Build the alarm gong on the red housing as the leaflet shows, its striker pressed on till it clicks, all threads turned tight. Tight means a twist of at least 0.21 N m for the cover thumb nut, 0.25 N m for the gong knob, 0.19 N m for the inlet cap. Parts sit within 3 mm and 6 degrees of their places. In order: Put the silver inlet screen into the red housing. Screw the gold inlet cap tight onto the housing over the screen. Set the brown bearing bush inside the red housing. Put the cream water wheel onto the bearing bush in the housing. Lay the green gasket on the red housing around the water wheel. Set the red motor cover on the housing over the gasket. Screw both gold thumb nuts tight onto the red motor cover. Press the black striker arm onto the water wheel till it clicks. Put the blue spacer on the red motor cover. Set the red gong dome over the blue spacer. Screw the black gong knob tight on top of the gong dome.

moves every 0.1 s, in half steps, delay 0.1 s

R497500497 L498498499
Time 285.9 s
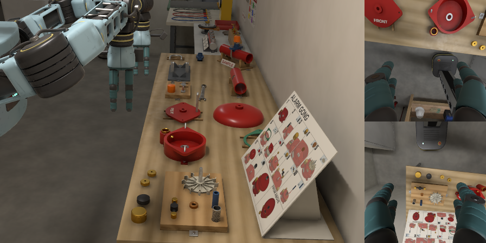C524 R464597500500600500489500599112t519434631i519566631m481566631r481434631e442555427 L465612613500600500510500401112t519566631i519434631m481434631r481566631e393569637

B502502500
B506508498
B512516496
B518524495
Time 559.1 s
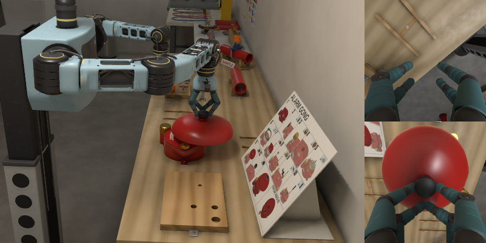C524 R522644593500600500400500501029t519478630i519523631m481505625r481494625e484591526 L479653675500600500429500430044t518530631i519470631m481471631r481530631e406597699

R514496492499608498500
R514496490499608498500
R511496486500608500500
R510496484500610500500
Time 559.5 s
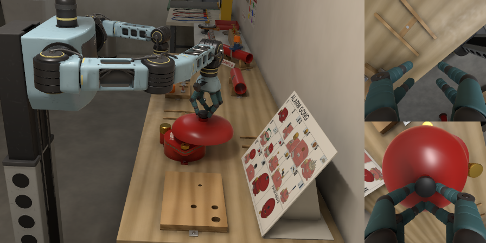C524 R525644592500600500418500558029t519478630i519523631m481505625r481494625e483591527 L479653675500600500429500430044t518530631i519470631m481471631r481530631e406597699

R507496483500610500500e501496498
R505496482500610500500
R502496480500608500500
R501496481500608500500
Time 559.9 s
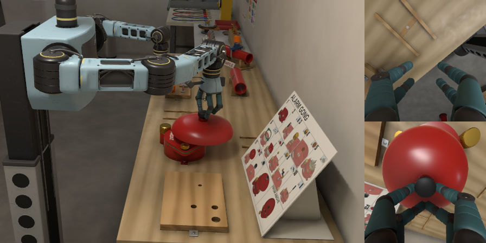C524 R526644590500600500466500594029t519478630i519523631m481505625r481494625e484591526 L479653675500600500429500430044t518530631i519470631m481471631r481530631e406597699

R496496480500610500500
R494496481500610500500
R492496481500610500500e501502483
R490496482500610500500e501500483
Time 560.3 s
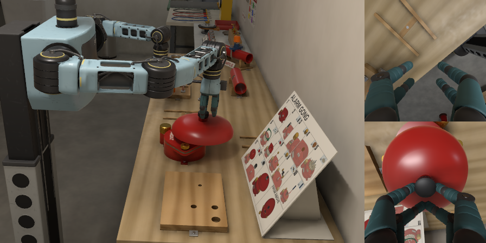C524 R526644587500600500525500597029t519478630i519523631m481505625r481494625e484592523 L479653675500600500429500430044t518530631i519470631m481471631r481530631e406597699

R487496485500606500500e501500483
R488496487501590502500e503500491
R489496491501570502500 Le502502501
R491496492501554502500
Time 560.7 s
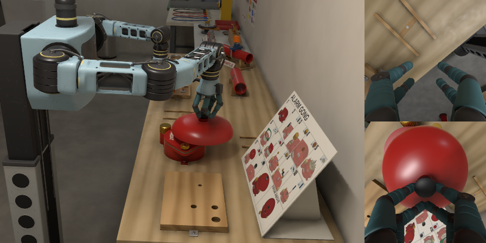C524 R525644585500600500572500569029t519478630i519523631m481505625r481494625e484592519 L479653675500600500429500430044t518530631i519470631m481471631r481530631e406597699

R492496494500548500500
R492496494500546500500
R493496496500544500500i501463481
R493496496501536502500i501463481
